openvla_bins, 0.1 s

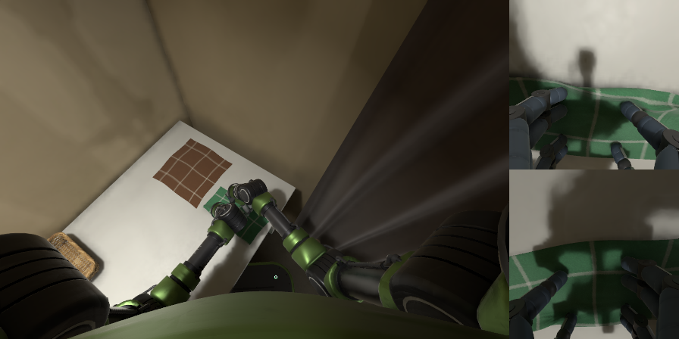R -67 160 977, -3 54 84, 80 52 -31, 64, tips 0 -41 145, 12 40 147, -12 40 147. L -113 214 948, 7 42 90, -80 -52 30, 64, tips 0 41 146, 12 -40 147, -12 -40 147. Base. Head -3 62. Camera 1757, 0 -47 -88

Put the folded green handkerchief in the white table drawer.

128 128 129 128 128 128 130 128 128 128 128 128 128 128 128 128 128 129 129 128 128 128 130 128 128 128 128 128 128 128 128 128 128 128 128 128 128
